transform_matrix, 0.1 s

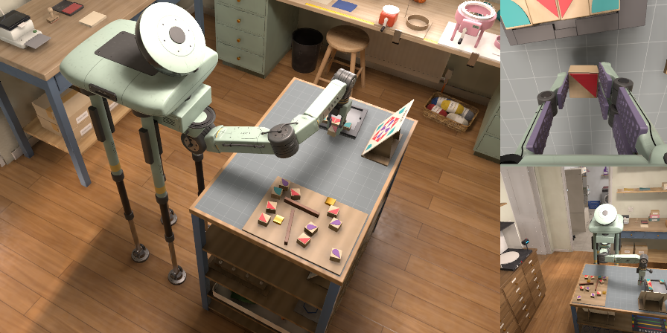R 650 369 82, -1 0 -100, 100 -8 0, 35. Base. Camera 1000 -1073 1455, -30 59 -75, 88 48 2
matrix: 0.079 0.997 -0.005 0.650 0.997 -0.079 -0.002 0.369 -0.002 -0.005 -1.000 0.082; gripper: 0.035
base: 0.000 0.000 0.000

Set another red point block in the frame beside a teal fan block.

matrix: 0.018 1.000 0.001 0.616 1.000 -0.018 0.005 0.423 0.005 0.001 -1.000 0.082; gripper: 0.031
